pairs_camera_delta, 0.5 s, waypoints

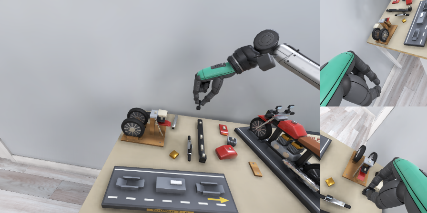R 132 -18 462, -16 82 54, -95 -28 14, 0, tips 15 38 124, 16 54 125, 7 45 63, -10 43 56, -22 42 51. L -384 -2 195, -7 84 54, -65 37 -66, 0, tips 14 -34 123, 18 -49 125, 6 -44 65, -10 -42 57, -21 -41 52. Base. Camera 424, 7 -84 -54

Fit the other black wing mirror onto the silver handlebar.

R: position x=-10 y=+101 z=+64 rotation rx=+0.1 ry=+0.0 rz=+0.1 thumb thumb_x=+2 thumb_y=+10 thumb_z=-3 index index_x=+2 index_y=-10 index_z=-4 middle middle_x=+0 middle_y=+0 middle_z=+0 ring ring_x=+0 ring_y=+0 ring_z=+0 little little_x=+0 little_y=+0 little_z=+0 | L: position x=+0 y=+0 z=+0 thumb thumb_x=+0 thumb_y=+0 thumb_z=+0 index index_x=+0 index_y=+1 index_z=+0 middle middle_x=+0 middle_y=+0 middle_z=-1 ring ring_x=+0 ring_y=-1 ring_z=-1 little little_x=+0 little_y=-1 little_z=-1 | base forward=+0 left=+0 turn_left=+0.0
